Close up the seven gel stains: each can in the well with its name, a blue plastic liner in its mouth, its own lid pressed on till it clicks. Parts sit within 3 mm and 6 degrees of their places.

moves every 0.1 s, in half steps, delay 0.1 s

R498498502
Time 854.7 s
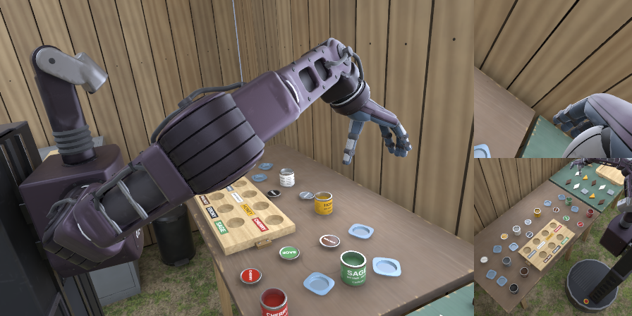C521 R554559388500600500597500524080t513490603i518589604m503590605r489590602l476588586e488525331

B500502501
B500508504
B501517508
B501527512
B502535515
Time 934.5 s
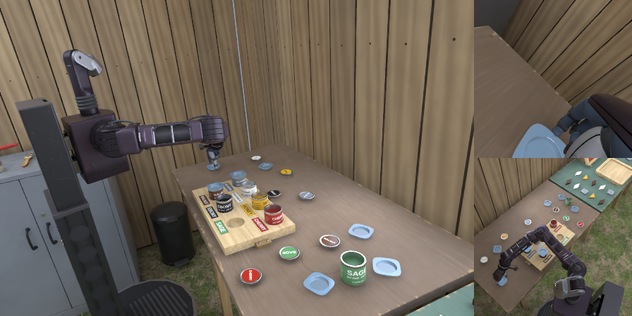C521 R455632584499600500461500592038t512504604i512573605m505537561r492534554l482533549e468566500

R525418440l501500499
R535420421500502500500
R539440408
R545462399498502500500e488488400
R546484395e483498405
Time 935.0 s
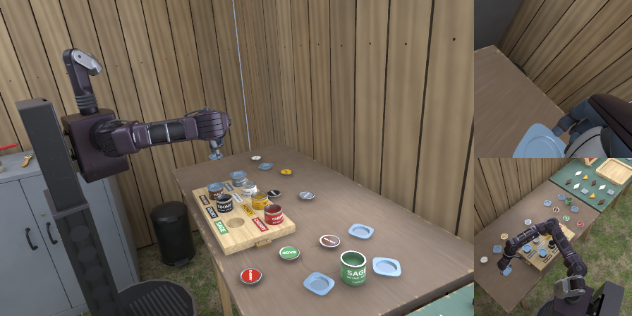C521 R463615566500600501462499593038t513504604i512573605m505537560r492534553l482533548e468560478

R549494392e477508403
R549498390e472512406
R549500390500502500500e470510418
R549500390
R549498392498502500500
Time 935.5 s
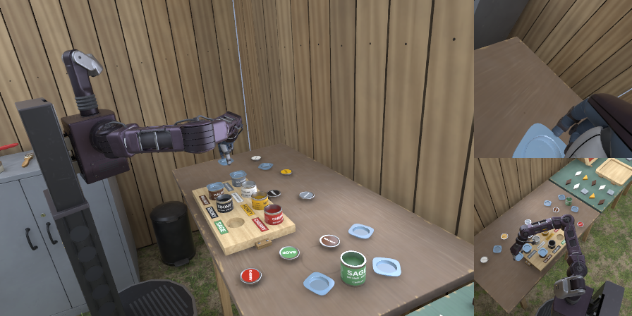C521 R475614539500600501463499593038t513504604i512573605m505537560r492534553l482533548e461562456

R551500390
R551500392498502500500
R549500394
R545500399
R537504418
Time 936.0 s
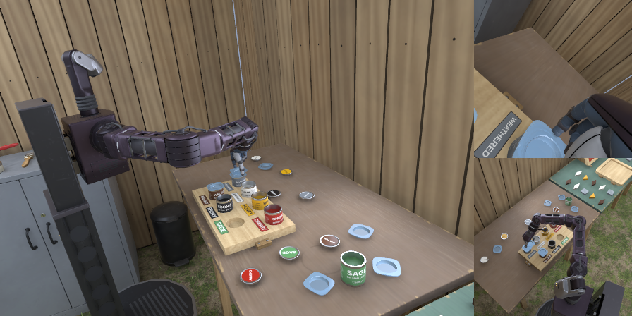C521 R488614512500600500464500593038t513504604i512573605m505537560r492534553l482533548e453565443

R526512442
R515512468
R504508489
hold
R498500502
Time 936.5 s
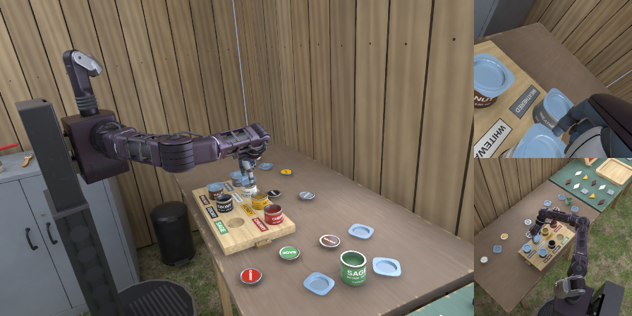C521 R493616501500600500464500593038t513504604i512573605m505537560r492534553l482533548e451565441

hold
hold
R500504502500502500500
R500510502
R498518502
R498522502t500501500
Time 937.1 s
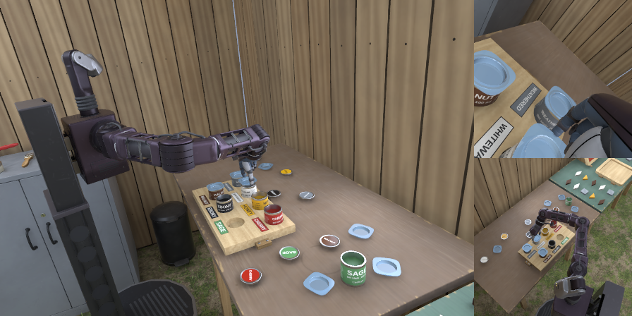C521 R493618501500600500465500594038t513504604i512573605m505537560r492534553l482533548e451566442

R498518502i500499500
Rt500499500i500501500
R498502502t500497500i500504500
Rt500495500i500506500
Rm500500501r500500501l500500501
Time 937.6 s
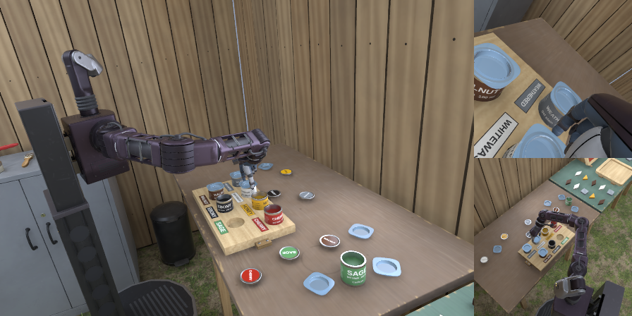C521 R493621501500600500465500594042t512501604i512577605m505537560r492534553l482533548e452566442

Rm500500502
Rr500500502
R500492500l500500501
R500480500
R500470508500502500500
R503468523500506500500
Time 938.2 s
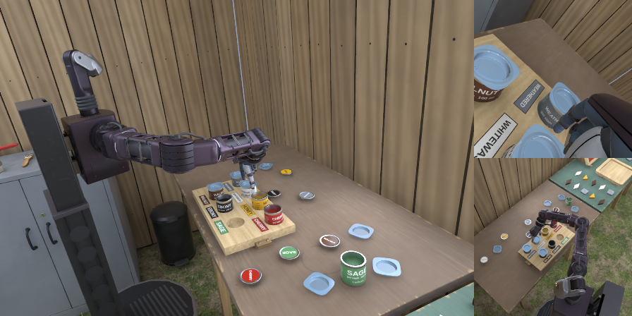C521 R493618501500600500465500594047t512499604i512579605m505537562r492534555l482533550e451566442

R511476547500516500500
R520488573500526500500
R527496595500532500500
R529500606500536500500
R530500610500538500500
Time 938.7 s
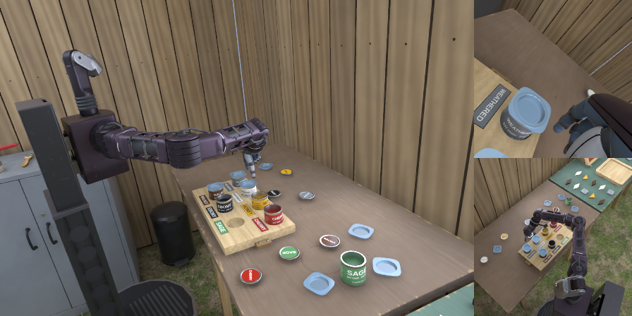C521 R498614517499600500483500599047t512499604i512579605m505537562r492534555l482533550e458565451

R532500613500540498500
R532500611500542498500
R532500611500542498500
R532508611500540498500
R531522608500538498500
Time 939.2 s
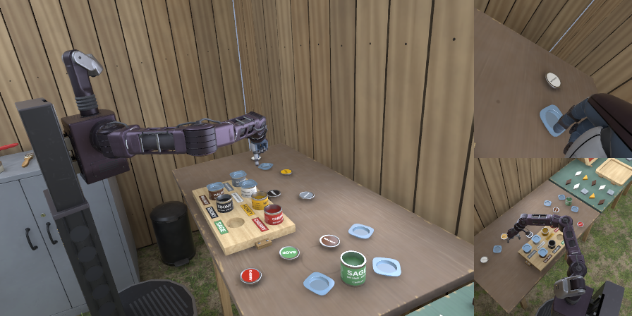C521 R506615544499600500518501598047t512499604i512579605m505537562r492534555l482533550e466564471

R528540602500536498500
R528556594500534498500
R521556576500528498500
R515546554500520498500
R508528530500512498500e500478549
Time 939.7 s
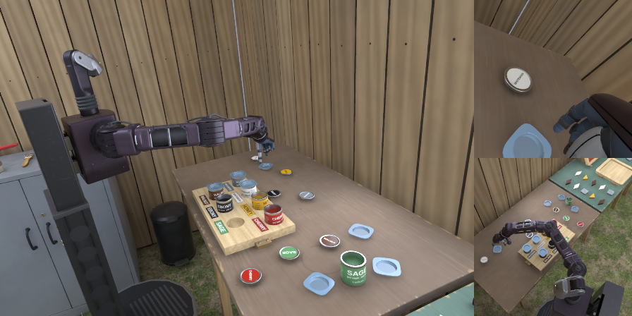C521 R513626567499600500544501590047t512499604i512579605m505537562r492534555l482533550e469568493

Re499470526
R502498502
hold
hold
R496508499
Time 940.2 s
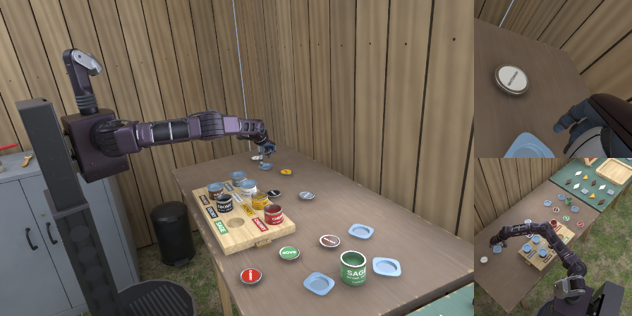C521 R514628570500600500547500588047t512499604i512579605m505537562r492534555l482533550e469565496

R496516499
R496524499
R498524502t500504500i500496500
R498520502t500503501i500497501r500500499
R498514500t500504500i500497500r500501500
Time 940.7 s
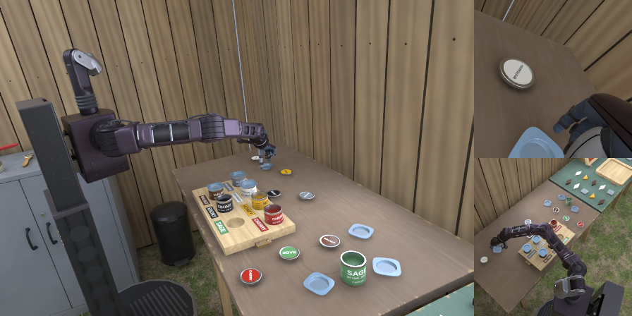C521 R514633570500600500547500588044t512500604i512578605m505537562r492534555l482533550e468568497

R498506500i500498500
Rm500500499r500500499l500500499
Rt500499500i501500500m500500501r500500501l500500501
Rt500504500i500495500
Rm500500501r500500501l500500501
hold
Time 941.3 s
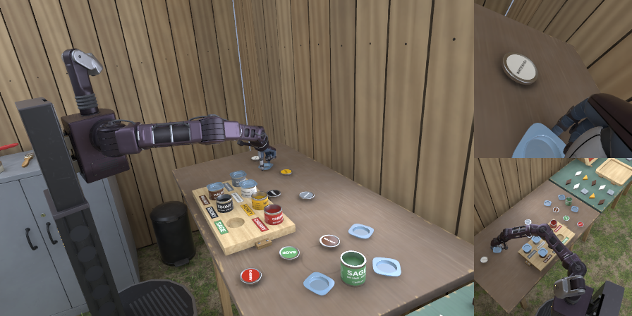C521 R514635569500600500547500588038t512504605i513573605m505537563r492534556l482533550e468569497

Rt500501500i500498500m500500499r500500499l500500499
R498496500m500500498r500500498
R496486499l501500498
R493470494500502500500m500500498
R486444477500506500500
R478424457500510500500e500434441
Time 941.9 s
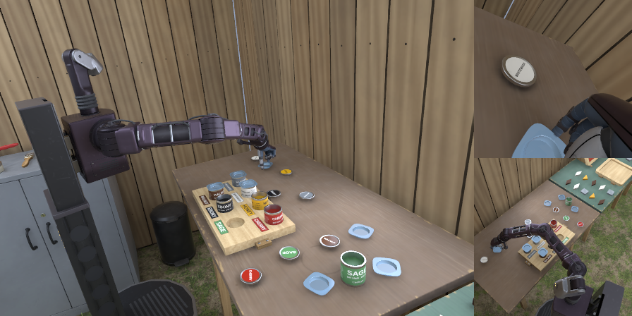C521 R514631569500600500548500588038t512504604i512573605m505537560r492534554l482533549e469565494

R468420436500514500500
R461428421500518500500
R454448407500522500500e480468390
R449468400500524500500e473490384
R450486398500524502500
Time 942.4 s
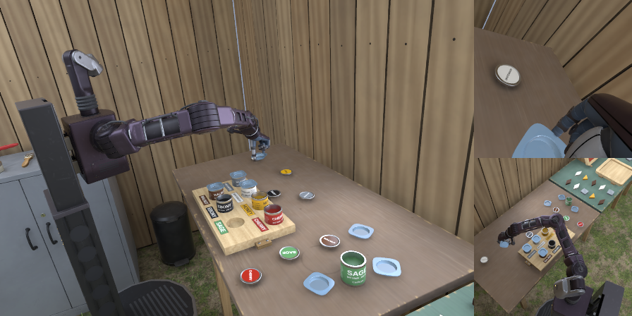C521 R505615550500600501560499580038t512504604i512573605m505537560r492534554l483533548e465553469

R450494396498524502500
R448498393498524502500
R447500393498524502500
R447502391500524502500
R449500391500526500500
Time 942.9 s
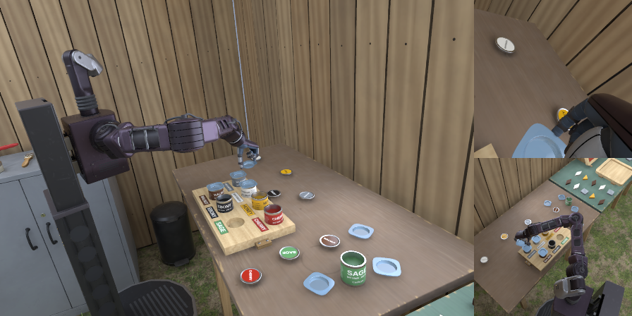C521 R493614524500600500575500566038t512504604i512573605m505537560r492534554l483533548e452560443

R448500393498526500500
R448500393498524502500
R448500393498524502500
R450502394498524502500
R453502400498524502500
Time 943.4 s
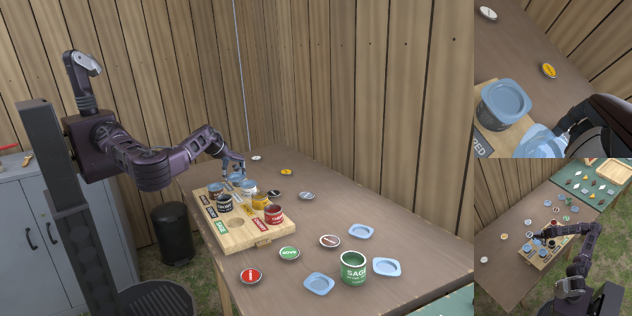C521 R481614498500600501588499548038t512504604i512573605m505537560r492534554l483533548e429574423

R457504410498522502500e398530459
R467510432498516502500e418516471
R479514455498510502500e444506482
R492512480
hold
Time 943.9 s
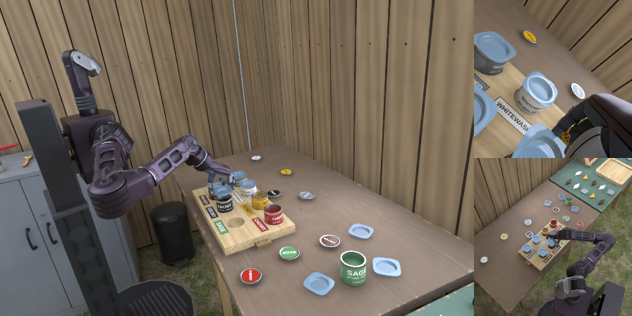C521 R472615480500600500594500535038t512504604i512573605m505537560r492534554l483533548e411579417

hold
hold
hold
Rt499502500i501499500r500500499
hold
hold
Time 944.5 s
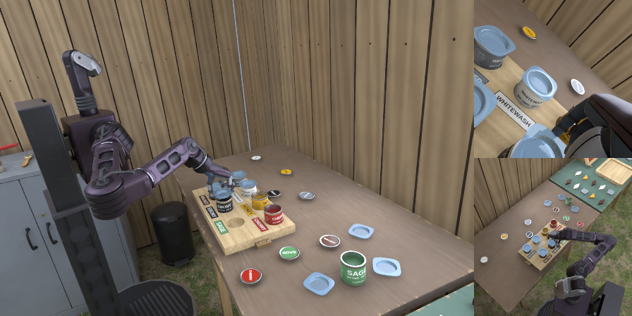C521 R472616480500600500594500535038t512504604i513573605m505537560r492534553l483533548e411579417

R501500504t500503500i500497500
hold
hold
hold
R500506502500506500500
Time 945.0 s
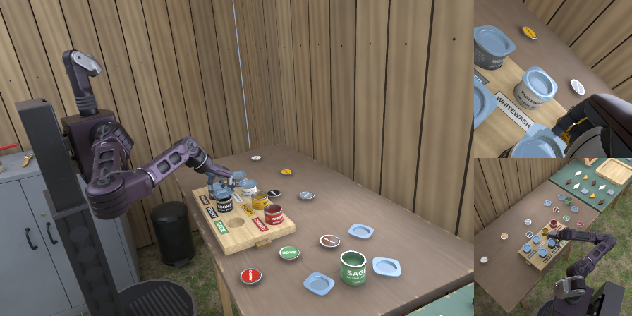C521 R473616480500600500594500535038t512504604i513573605m505537560r492534553l483533548e412578417

R500512502500510500500
R500520502
R500522502t501502500i500498500
R500518502t500501500i500499500
R500510502t500499500i500501500
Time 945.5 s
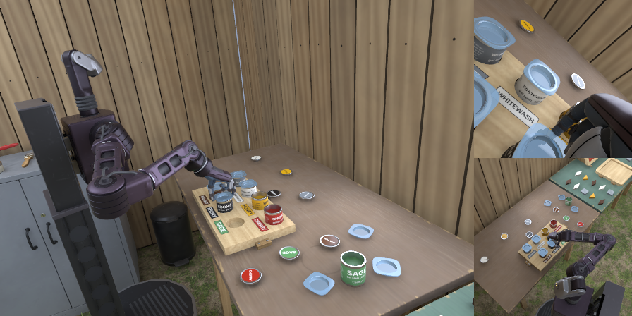C521 R473620480500600500595500531038t512504604i513573605m505537560r492534553l483533548e412578417

Rt500497500i500503500
Rt500495500i500505500
R500500502t500495500i500506500m500500501r500500501l500500501
Rt501497500i500504500m500500502r500500502
hold
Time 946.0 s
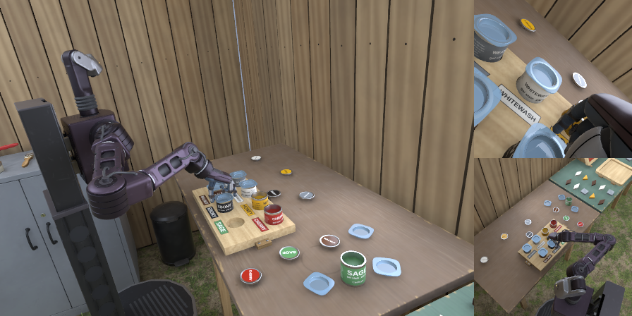C521 R473621480500600500595500531047t512498604i513580605m505537561r492534554l482533549e412578417

R500492502l500500501
R500480502
R507470506t500503501i500497501
R521468508m500500499r500500499l500500499
R547476512500498500500i500497500m500500501r499500500l501500500
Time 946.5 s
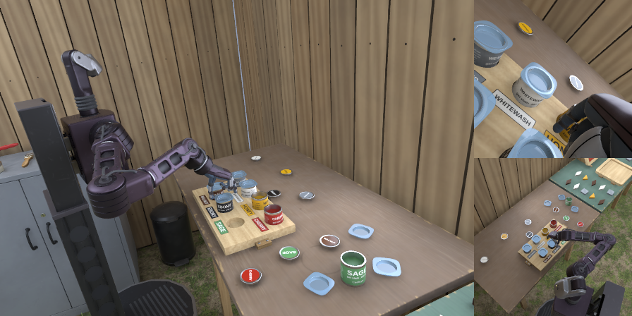C521 R474616480500600500595500531044t513500605i513578606m505537562r492534555l482533550e414577417

R574488517500496500500m500500499r500500499l500500499e561486521
R596496522500494500500
R607498524500494500500m500500498r500500499
R613498525500494498500
R613500525498494498500t500501499
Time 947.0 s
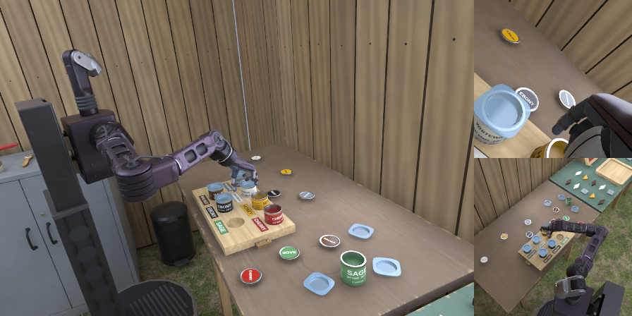C521 R497614485499600500593501535042t513501605i513576605m505537560r492534554l482533549e432571425

R613500525498494498500
R615500526500494498500t500499499i500501500m500500502r500500502l500500501
R613510525500494498500t500499500
R610524523m500500502
R602542521498496498500e569486590
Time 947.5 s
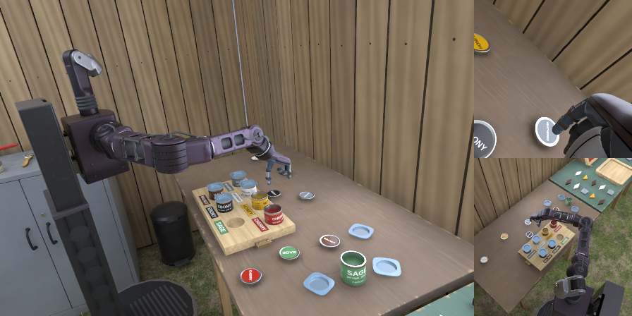C521 R525617491499600500592501540043t513501604i513577605m505536562r492534556l482533550e451563441

R596556520500496498500
R578554516501496496500
R553546511
R529528506498498498500
R510512502
